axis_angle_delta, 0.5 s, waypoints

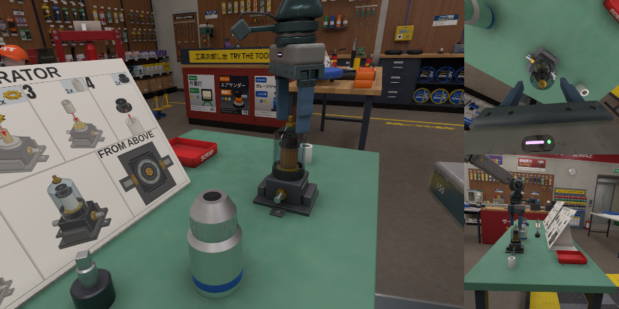R 520 111 961, -1 -1 -100, 42 -91 0, 76. Camera 518 579 1085, 21 -90 -38, -98 -22 -3

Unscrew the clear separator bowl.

position: 0.1 -0.1 -4.4; rotation: 0.21 -0.03 -0.98 1.2
